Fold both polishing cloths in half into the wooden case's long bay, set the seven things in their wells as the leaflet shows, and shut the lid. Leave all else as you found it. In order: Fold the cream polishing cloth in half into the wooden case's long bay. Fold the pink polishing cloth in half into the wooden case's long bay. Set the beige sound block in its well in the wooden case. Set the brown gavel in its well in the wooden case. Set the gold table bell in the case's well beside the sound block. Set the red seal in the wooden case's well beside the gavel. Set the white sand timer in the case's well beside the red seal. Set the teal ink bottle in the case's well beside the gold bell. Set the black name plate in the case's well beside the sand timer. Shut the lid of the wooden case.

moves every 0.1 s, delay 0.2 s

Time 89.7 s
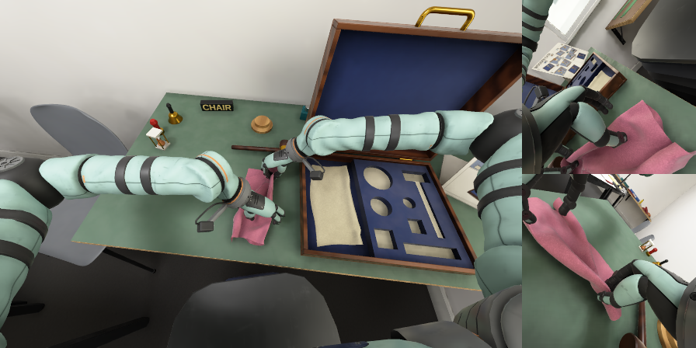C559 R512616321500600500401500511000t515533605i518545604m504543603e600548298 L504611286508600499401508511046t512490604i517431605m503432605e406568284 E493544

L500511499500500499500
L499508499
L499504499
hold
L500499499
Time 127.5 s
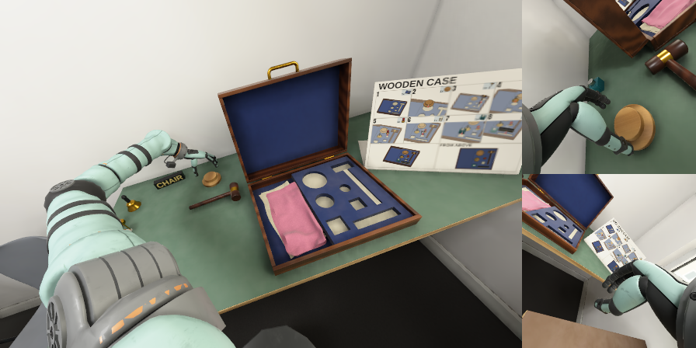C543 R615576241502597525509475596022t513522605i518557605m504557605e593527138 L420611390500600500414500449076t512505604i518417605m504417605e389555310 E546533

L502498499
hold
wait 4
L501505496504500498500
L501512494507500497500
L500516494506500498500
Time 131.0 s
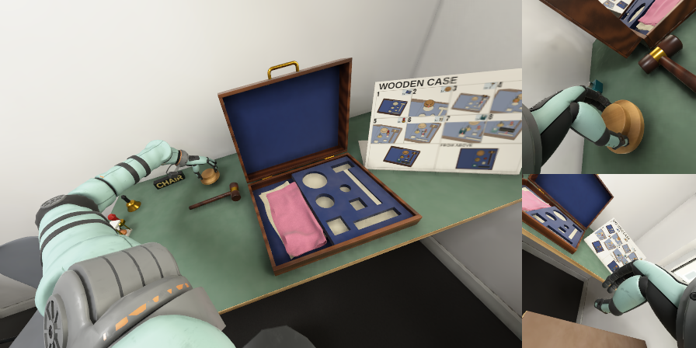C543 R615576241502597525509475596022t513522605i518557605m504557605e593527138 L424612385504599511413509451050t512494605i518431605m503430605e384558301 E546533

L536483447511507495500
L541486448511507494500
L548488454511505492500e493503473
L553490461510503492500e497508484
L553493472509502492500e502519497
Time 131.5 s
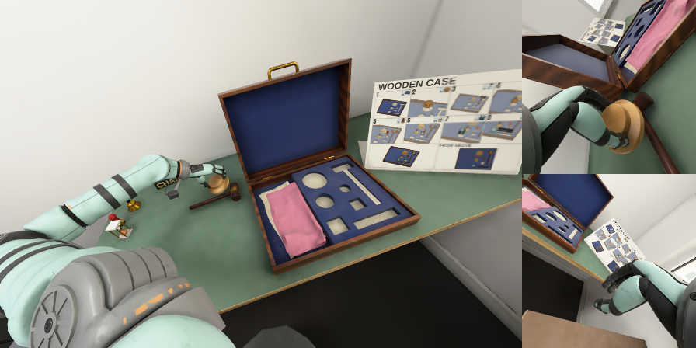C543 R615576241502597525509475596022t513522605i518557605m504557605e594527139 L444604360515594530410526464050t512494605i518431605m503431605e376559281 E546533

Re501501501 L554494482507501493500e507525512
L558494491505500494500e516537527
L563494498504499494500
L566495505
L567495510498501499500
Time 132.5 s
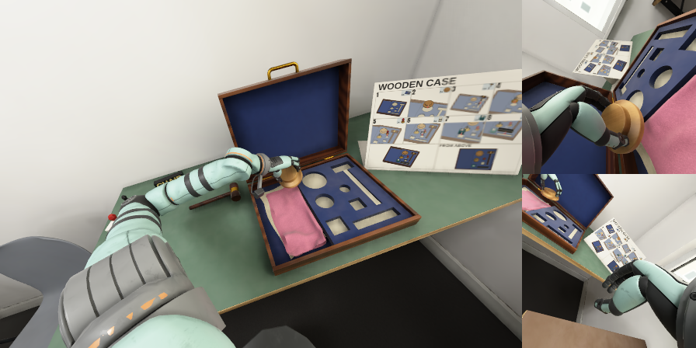C543 R615576241502597525509475596022t513522605i518557605m504557605e593527138 L512602359520594527409528469050t512494605i518431605m503431605e411578325 E546533

L536512513488506510500
L521513507492504506500
L508511502496502503500
L501505500
hold
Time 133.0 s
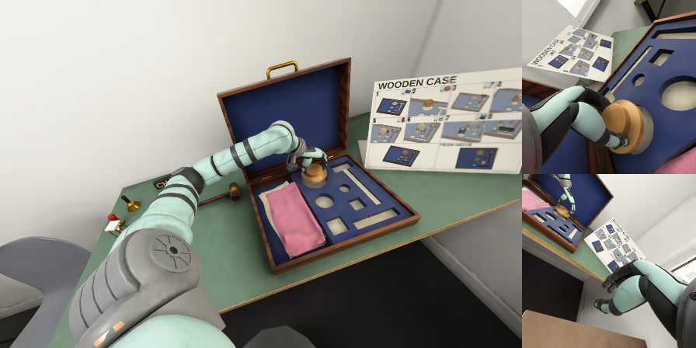C543 R614576241502597525509475596022t513522605i518557605m504557605e592527138 L528609365505600507404507474050t512494605i518431605m503431605e433578336 E546533

hold
L500499500
hold
hold
hold
hold
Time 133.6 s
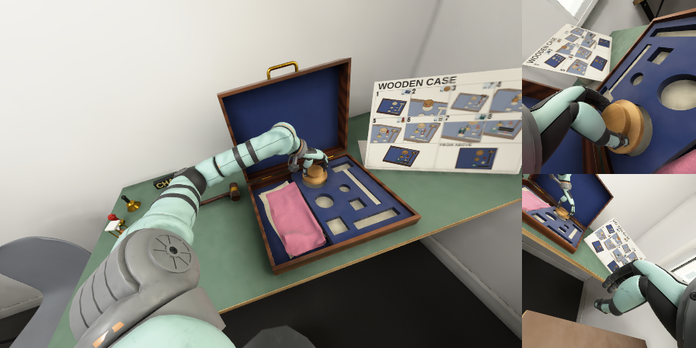C543 R614576241502597525509475596022t513522605i518557605m504557605e593527138 L528610365505600507404507474050t512494605i518431605m503431605e434578336 E546533

hold
hold
L498498500
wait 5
Lt501474496m501508498
hold
hold
L500502497501500502500
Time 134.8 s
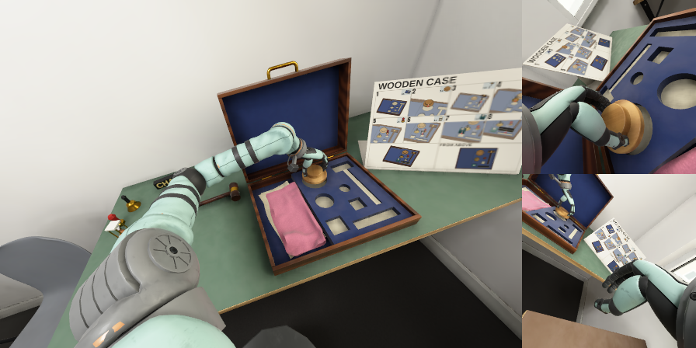C543 R614576241502597525509475596022t513522605i518557605m504557605e593527138 L528610365505600507404507474050t512494605i518431605m503431605e433578336 E546533

L501506495502500504500
L500508496501500504500
L500509498
L500508499
L499507499
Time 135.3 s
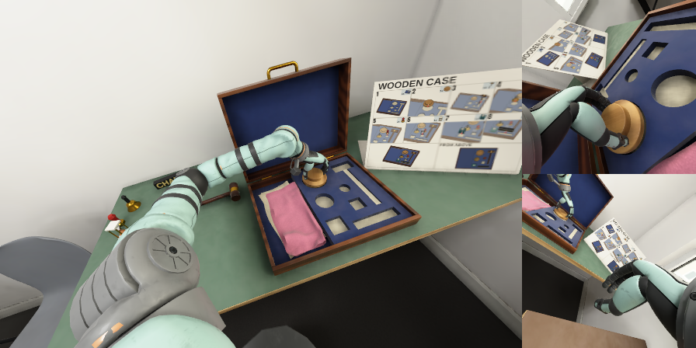C543 R614576241502597525509475596022t513522605i518557605m504557605e593527138 L528614364500600508403503474050t512494605i518431605m503430605e435579336 E546533

hold
L499500499
hold
hold
Lt501480498i499513499m501507499
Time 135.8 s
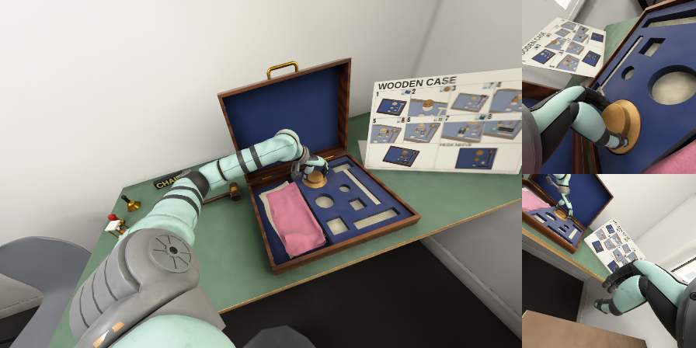C543 R614576241502597525509475596022t513522605i518557605m504557605e593527138 L528616364500600508403502474051t511494605i518431605m504430605e435580336 E546533

L499498500t500493500i500504500m500502500
Lt500501500i500499500m500499500
L499497499t500501500i500499500m500499500
Lt500501500i500498500m500498500
L499495499t500502500i500498500m500498500
L499487500t500506500i500493500m500493500
L499479500t501506500i500492500m500493500
L496475499500501499500t501503500
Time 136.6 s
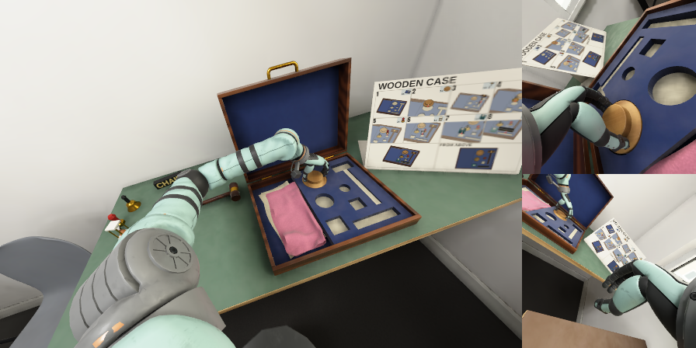C543 R614576241502597525509475596022t513522605i518557605m504557605e593527138 L528613364500600508403503474060t511499605i518427605m503426605e435579336 E546533

L489477498500503497500t501499500
L473488496498506493500t501499500m500499500
L456498494497508491500e453498481
L443503488498506491500e442496472
L436504482499504493500e438492464
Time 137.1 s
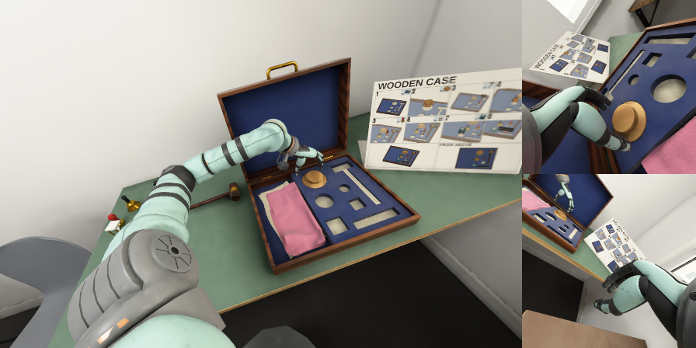C543 R614576241502597525509474596022t513522605i518557605m504557605e592527138 L517606363510599506402511482067t512501605i518421605m503421605e421574333 E546533

L434502479499502496500e444492459
L433499480499499499500e449496453
L432497484499497502500e456499451
L431496490499496504500e465500453
L432496498498496506500
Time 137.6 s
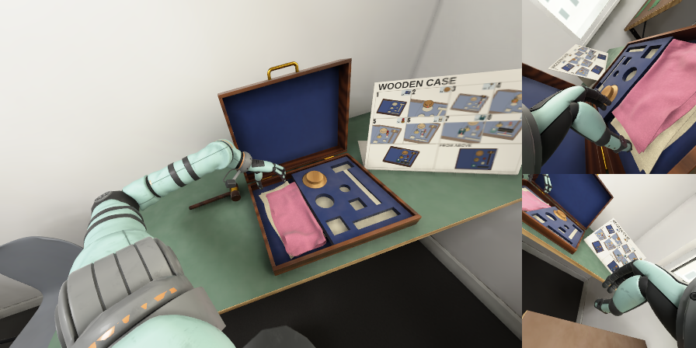C543 R615576241502597525509474596022t513522605i518557605m504557605e593527138 L483606354517598505403517483068t512501605i518421605m503421605e392572309 E546533

L436498505498496507500
L447503510498496506500
L459508512498497505500
L476510509498498504500
L491510505
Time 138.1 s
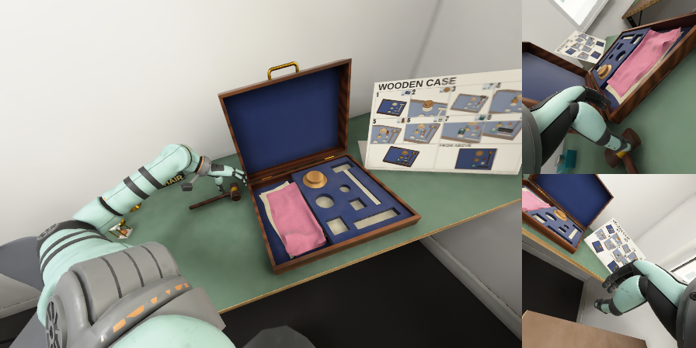C543 R615576241502597525509475596022t513522605i518557605m504557605e593527139 L452607356508600503403508476068t512501605i518421605m503421605e382570294 E546533

L497506502
L499501500
hold
hold
L499499499
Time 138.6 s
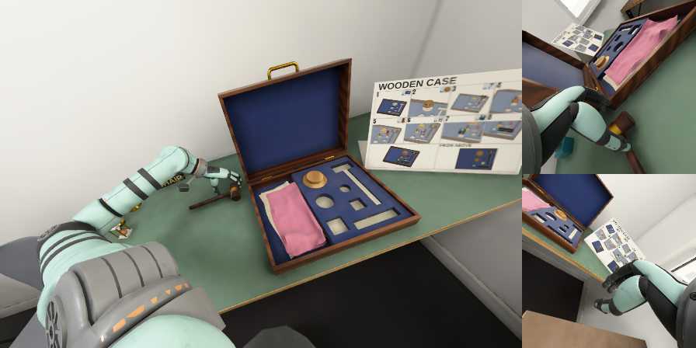C543 R615576241502597525509475596022t513522605i518557605m504557605e593527139 L450610358506600502403506475068t512501605i518421605m503421605e383571294 E546533

hold
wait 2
L502505500504499501500t500496500i500505500m500505500
L504513500508499502500t500491500
L506517500507499502500t500495500i500505500m500505500
L506517501505499501500i500505500m500504500
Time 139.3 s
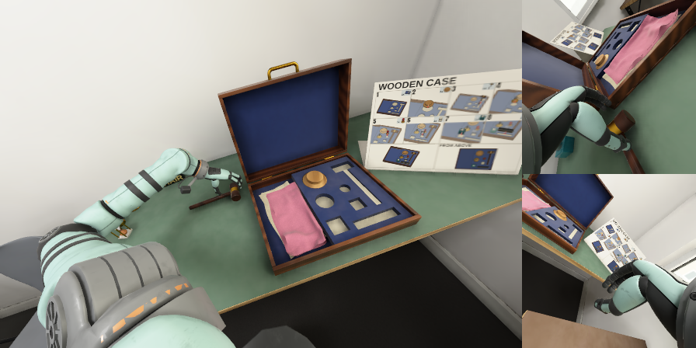C543 R615576241502597525509475596022t513522605i518557605m504557605e593527139 L451614358504600507403506474060t513497605i518424605m503424605e383573293 E546533

L505514502t500498499m500503500
L503510501t500498500m500501500
Lt501488500i499508500m500504500
Lt500498500i500502500m500501500
L499499499t500502500i500498500
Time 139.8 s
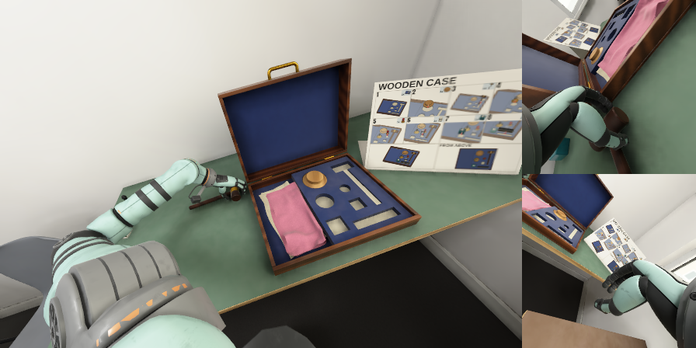C543 R615576241502597525509475596022t513522605i518557605m504557605e593527138 L453621359503599512404506474048t513491605i518431605m504429605e384578293 E546533

hold
Lt500498500i500504500m500503500
Lt500490500i500511500m500509500
Lt500489500i500512500m500512500
Lt500489500i500505500m500511500
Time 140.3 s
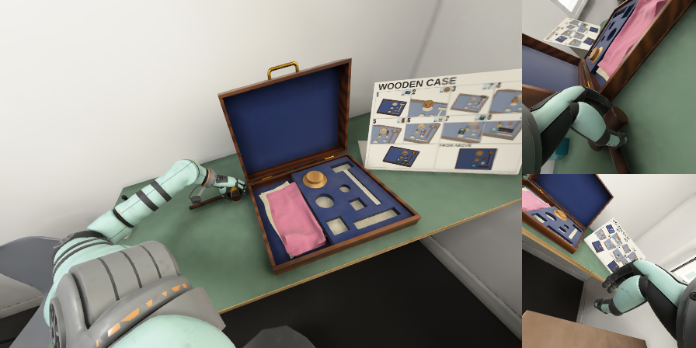C543 R615576241502597525509475596022t513522605i518557605m504557605e593527139 L453621359503599512404506474042t513488605i518435606m504433605e384578293 E546533

Lt500501500i500500499m500505500
Lt501493498i500506499m500501499
Lt502479494i499515496m500505497
Lt503467488i499521493m500509496
Lt503465486i499523492m500511496
Li499524492
hold
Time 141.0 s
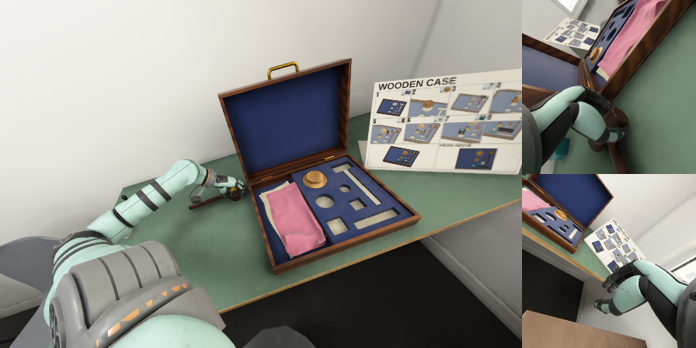C543 R615576241502597525509475596022t513522605i518557605m504557605e593527139 L453621359503599512404506474029t513482604i518440605m503440605e384578293 E546533

Lt504467487m501512497
Lm501511497
L500497500t503470489i501522493m501510497
L500489500t502473491i501520494
L500479498t502475492i500519495m500509497
L505471492501497499500t502476493i499518495
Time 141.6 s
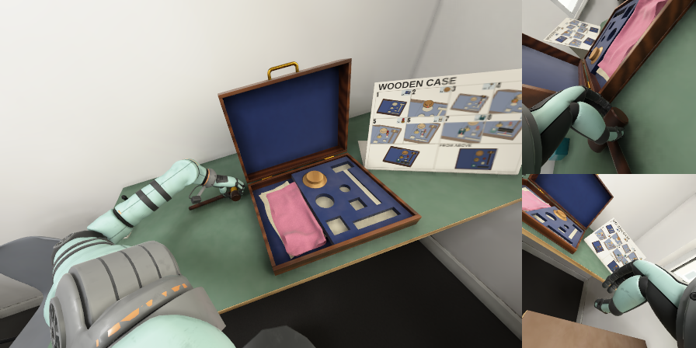C543 R615576241502597525509475596022t513522605i518557605m504557605e593527139 L453620359503599512404506474029t513482604i518440605m504440605e384577293 E546533

L512469486502492496500t502477493i499517495m500508497
L524474480503486494500t502477493i500516495e496497492
L536482477503482493500t502478494m500507498e501505498
L544488482502481494500t502474492i499518495m500508498e509509514
L549492490501482495500t503471490i499519494m500509497e518509532
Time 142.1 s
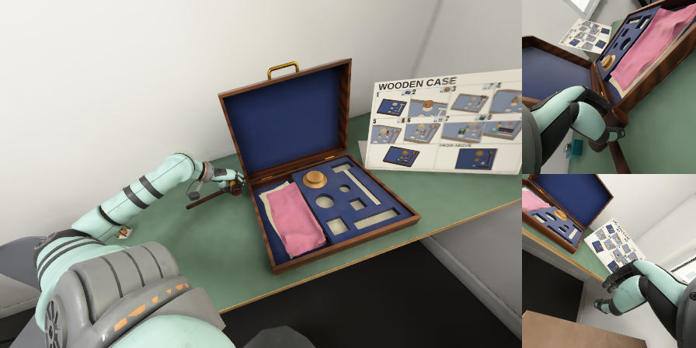C543 R615576241502597525509475596022t513522605i518557605m504557605e593527139 L461607353506599516409512459030t513483604i518440605m504440605e382574291 E546533

L556494500499483497500t503470490i499520494e531503554
L560495509497483499500e547494570
L561495516496483501500e558488572
L559494520496483501500e567495562
L558494523495483501500e574509548
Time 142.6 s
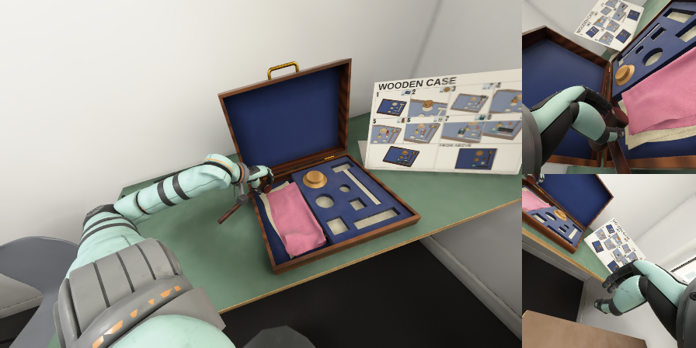C543 R615576241502597525509475596022t513522605i518557605m504557605e593527138 L491604352506598517428516432030t513483604i518441605m503440605e402573320 E546533

L559494524495483502500e581517537
L559494524495481502500t503471490i499519494e585517526
L559496523495479502500
L558496522496476502500
L558497521497473502500
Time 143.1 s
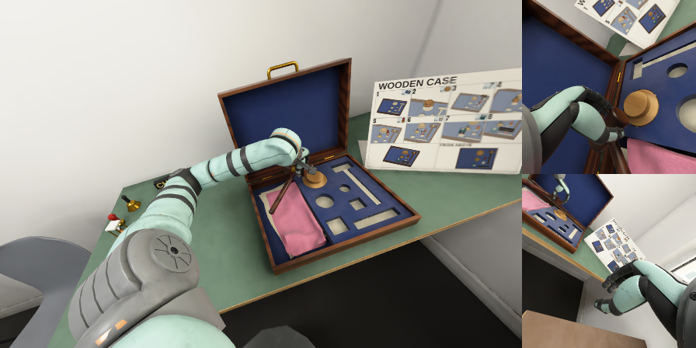C543 R615576241502597525509475596022t513522605i518557605m504557605e593527138 L522602365498600508456506410030t513483604i518441605m503440605e445579338 E546533

L557499519498471502500
L555502517498470502500
L546508514499472502500
L536513510500477503500
L521514505500485502500
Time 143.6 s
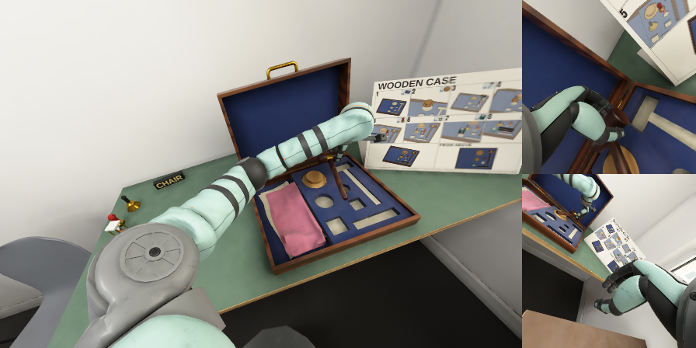C543 R614576241502597525509475596022t513522605i518557605m504557605e592527138 L553603376492600499507500400030t513483604i517441605m503440605e490572331 E546533

L507512501500493500500t502472491
L500508499
hold
hold
hold
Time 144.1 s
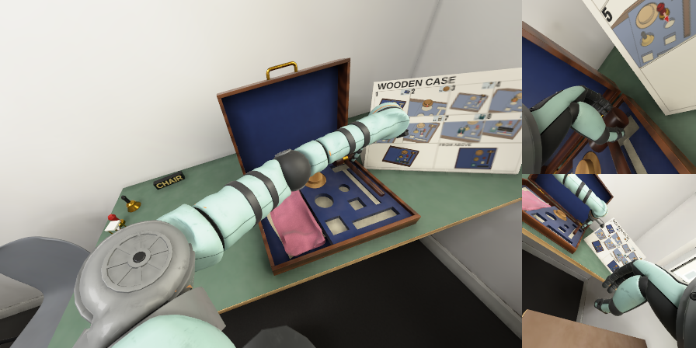C543 R614576241502597525509475596022t513522605i518557605m504557605e592527138 L561609378490599498526500404030t512483604i517441605m503440605e503567324 E546533

hold
L497499499
hold
hold
hold
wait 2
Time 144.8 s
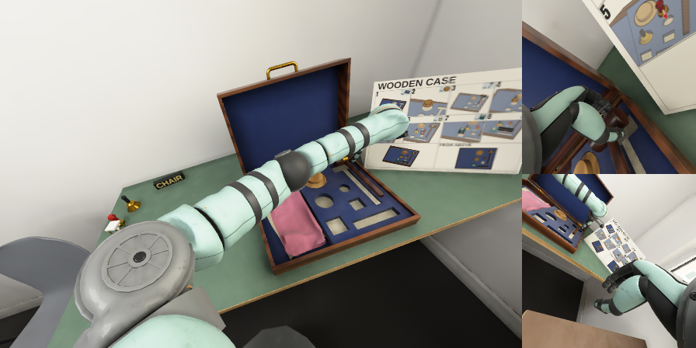C543 R614576241502597525509474596022t513522605i518557605m504557605e592527138 L561610378490599497526500403030t512483604i517441605m503440605e503567324 E546533

hold
L497498498
hold
Lt502473491i500518494
L497498499
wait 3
